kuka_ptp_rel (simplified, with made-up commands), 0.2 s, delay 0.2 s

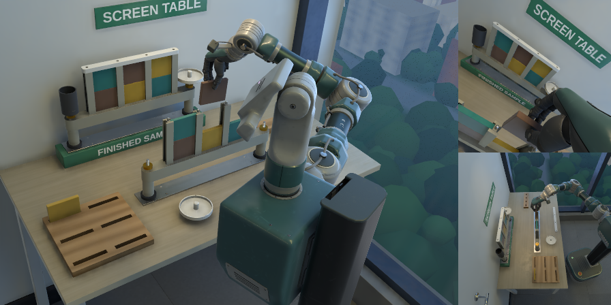R joints 101 78 -77 102 -105 81 -139, 537 -391 352, 6 7 -100, 96 -29 4, 7, tips 15 36 124, 24 57 126, 6 58 125, -10 42 56, -22 42 51. Torso joints 641. Base. Camera -298 678 1073, 47 -67 -58, -78 -62 7

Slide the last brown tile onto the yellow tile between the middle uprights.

PTP_REL {A1 -0.47, A2 0.28, A3 -0.16, A4 0.45, A5 -0.03, A6 -0.32, A7 0.28}
GRIP(0.0)
